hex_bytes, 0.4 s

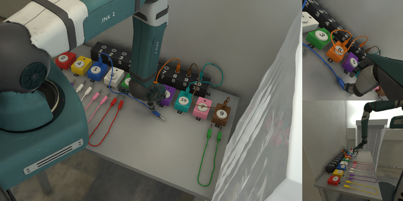R 98 877 754, 10 100 0, 53 -5 84, 11, tips 15 28 124, 15 65 125, 7 44 75. Base. Camera 1653, 7 75 66, 100 -9 0

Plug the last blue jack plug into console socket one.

8038009D58077FB821E03800800800800800800800800800800800800
